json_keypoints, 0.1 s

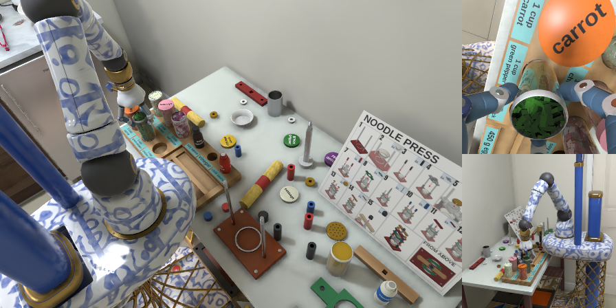R 252 352 118, 1 0 -100, 99 -17 1, 46, tips 0 -32 146, 27 15 146, -26 14 145. Base. Camera 41 -524 878, 34 54 -77, 77 -63 -10
{"arm": {"points": [250.9, 351.6, 238.3, 219.5, 357.1, 118.1, 284.2, 346.2, 118.6], "thumb": [0.0, -31.6, 145.8], "index": [27.5, 14.9, 145.9], "middle": [-25.9, 14.5, 145.4]}, "base": [0.0, 0.0, 0.000]}

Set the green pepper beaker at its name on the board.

{"arm": {"points": [250.8, 351.7, 227.1, 226.7, 356.0, 106.9, 277.0, 347.6, 107.3], "thumb": [0.0, -20.1, 142.0], "index": [14.4, 4.0, 139.9], "middle": [-13.7, 6.9, 140.4]}, "base": [0.1, 0.1, 0.000]}
